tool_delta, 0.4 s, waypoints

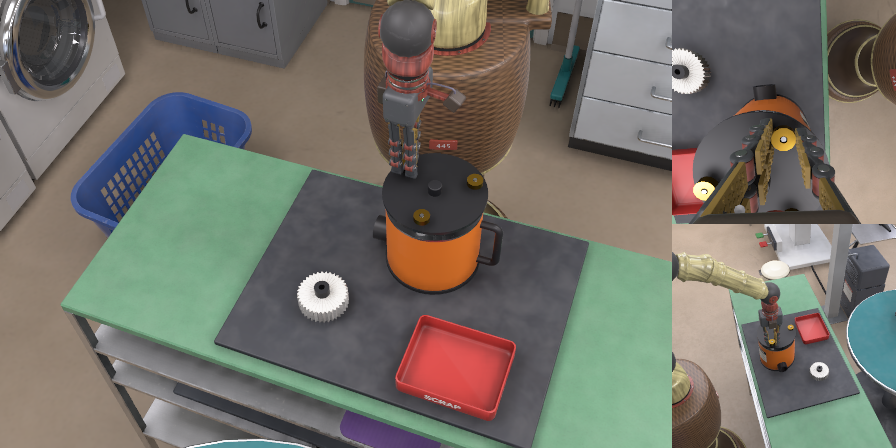R 53 1043 982, 0 100 0, 43 0 90, 25. Base. Camera 2124, -5 78 63, 100 7 0

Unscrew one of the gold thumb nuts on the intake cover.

R501499499500500389491 B500500500
